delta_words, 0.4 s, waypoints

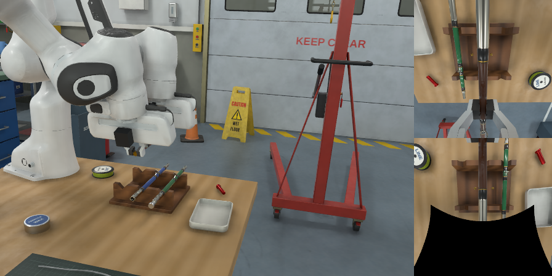R -157 282 826, 8 96 29, 97 0 -25, 11. L -123 287 959, -2 100 -8, -97 0 25, 8. Camera 1241, 1 28 96, 100 -4 0

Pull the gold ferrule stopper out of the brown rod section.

R left 10 down 1 near 44 tipaway 0 close 11 L left 3 down 2 tipaway 0 close 8
